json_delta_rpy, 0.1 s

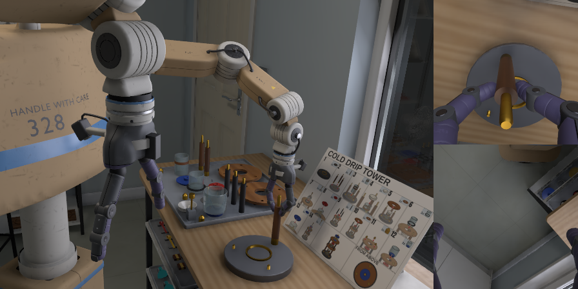R 366 -182 398, 0 0 -100, 0 100 0, 126, tips 0 -74 146, 0 74 147. L 439 440 138, 0 0 -100, 84 -54 0, 15, tips 0 17 145, 0 -15 146. Base. Camera 651 -599 687, -35 88 -33, 92 38 5

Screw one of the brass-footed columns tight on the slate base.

{"left": {"rotation": {"roll": 0.0, "pitch": 0.0, "yaw": -11.7}, "grip": 0.02, "thumb": {"thumb_x": 0.0, "thumb_y": 10.9, "thumb_z": 4.0}, "index": {"index_x": 0.0, "index_y": -13.2, "index_z": 6.1}}}
